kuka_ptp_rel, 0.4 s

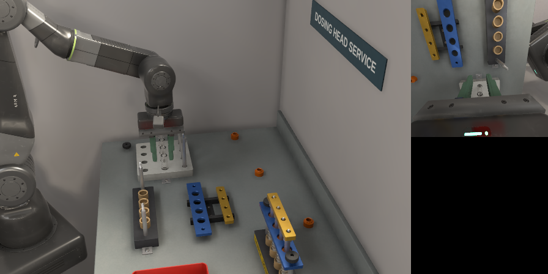R joints 23 16 98 -1 67 -79, 380 -212 116, -1 0 -100, -83 56 1, 31. Torso joints 383. Camera -255 -1082 809, 58 64 -51, 73 -68 -2

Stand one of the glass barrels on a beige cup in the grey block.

PTP_REL {A1 -9.13, A2 2.32, A3 -0.49, A4 0.02, A5 -2.04, A6 9.08}
